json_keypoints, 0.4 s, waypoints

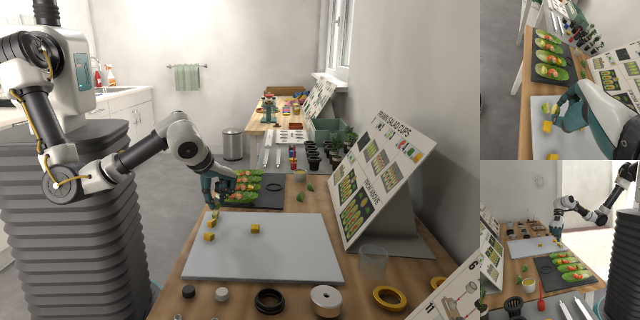R 486 -234 64, 0 0 -100, 65 76 0, 10, tips 15 29 124, 16 63 125, 7 45 63, -10 43 56, -22 42 51. Base. Camera 550 -981 434, 0 95 -32, 100 -1 -2
{"arm": {"points": [485.9, -233.8, 184.0, 476.2, -245.2, 64.0, 495.3, -222.8, 64.0], "thumb": [15.2, 29.4, 124.0], "index": [15.6, 62.6, 125.0], "middle": [6.7, 45.2, 62.9], "ring": [-9.9, 43.3, 55.6], "little": [-21.9, 42.0, 51.1]}, "base": [0.0, 0.0, 0.000]}

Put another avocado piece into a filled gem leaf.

{"arm": {"points": [497.3, -167.8, 184.0, 495.4, -178.0, 64.0, 499.2, -158.4, 64.0], "thumb": [15.8, 40.1, 121.3], "index": [17.0, 52.5, 122.1], "middle": [6.7, 45.2, 62.8], "ring": [-10.1, 43.5, 55.4], "little": [-21.2, 41.3, 51.1]}, "base": [-0.1, -0.2, 0.000]}
